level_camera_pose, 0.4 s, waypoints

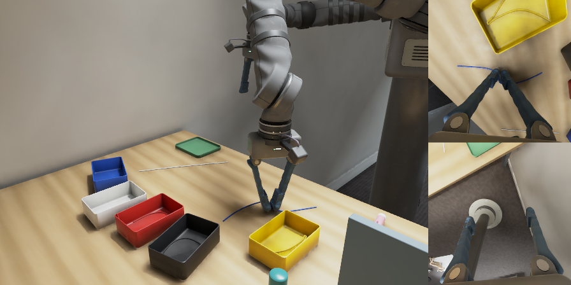R 130 290 1084, 0 100 0, -47 0 88, 124. L 115 411 623, 0 100 0, -99 0 -14, 3. Camera 1233, -1 39 92, 100 2 0
R532572521500600500453500588124 L529603406500600500401500486003

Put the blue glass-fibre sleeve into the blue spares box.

L529585406500600500401500487000
